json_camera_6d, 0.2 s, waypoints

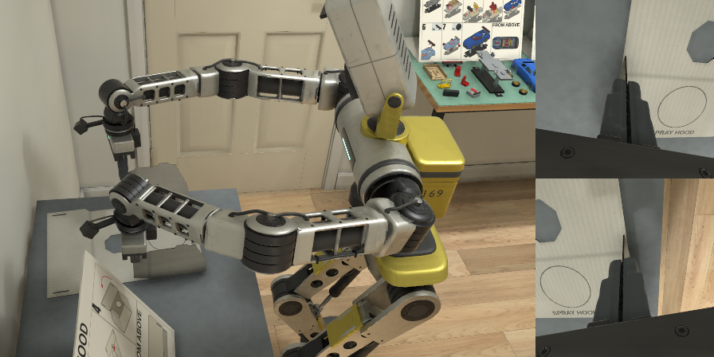R -348 -11 1445, -5 83 56, -36 -54 76, 1. L -278 162 1257, -13 63 76, -17 -77 61, 1. Base. Camera 1068, 9 -75 -65
{"right": {"position": [-0.348, -0.011, 1.445], "rotation": [-0.932, 0.160, -0.324, -0.357, -0.540, 0.762], "gripper": 0.001}, "left": {"position": [-0.278, 0.162, 1.257], "rotation": [-0.978, 0.047, -0.204, -0.165, -0.773, 0.613], "gripper": 0.001}, "base": [0.000, 0.000, 0.000]}

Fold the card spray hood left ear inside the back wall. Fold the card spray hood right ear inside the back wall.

{"right": {"position": [-0.343, -0.005, 1.441], "rotation": [-0.811, 0.291, -0.508, -0.583, -0.483, 0.653], "gripper": 0.000}, "left": {"position": [-0.278, 0.158, 1.262], "rotation": [-0.987, -0.157, -0.034, 0.099, -0.758, 0.645], "gripper": 0.000}, "base": [-0.001, 0.000, 0.000]}
